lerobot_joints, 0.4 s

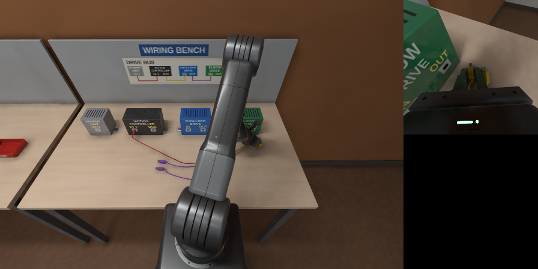R joints 18 65 88 64 -30 -33, 557 -296 19, 41 -61 -68, -83 -56 0, 21. Torso joints 537. Base. Head 0 48. Camera -89 -1 777, 67 0 -74, 0 -100 0
{"j1.pos": 17.9, "j2.pos": 65.2, "j3.pos": 88.2, "j4.pos": 64.2, "j5.pos": -30.0, "j6.pos": -33.0, "grip.pos": 19, "t1.pos": 536.9, "forward.pos": 0.0, "left.pos": 0.0, "turn_left.pos": 0.0, "pan.pos": 0.0, "tilt.pos": 48.0}

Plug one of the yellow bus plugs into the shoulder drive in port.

{"j1.pos": 17.9, "j2.pos": 65.2, "j3.pos": 88.2, "j4.pos": 64.4, "j5.pos": -29.9, "j6.pos": -33.2, "grip.pos": 0, "t1.pos": 536.9, "forward.pos": 0.0, "left.pos": 0.0, "turn_left.pos": 0.0, "pan.pos": 0.0, "tilt.pos": 47.9}
